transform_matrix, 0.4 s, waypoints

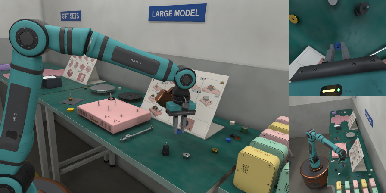R 745 59 58, 1 0 -100, -97 -23 0, 21. Base. Camera 579 -756 460, 2 95 -30, 100 -1 3
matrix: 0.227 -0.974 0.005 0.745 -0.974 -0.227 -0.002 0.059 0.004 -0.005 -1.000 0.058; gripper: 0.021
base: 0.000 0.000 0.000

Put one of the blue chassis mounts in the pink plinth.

matrix: 0.228 -0.974 0.002 0.610 -0.974 -0.228 0.001 0.148 -0.001 -0.002 -1.000 0.089; gripper: 0.000
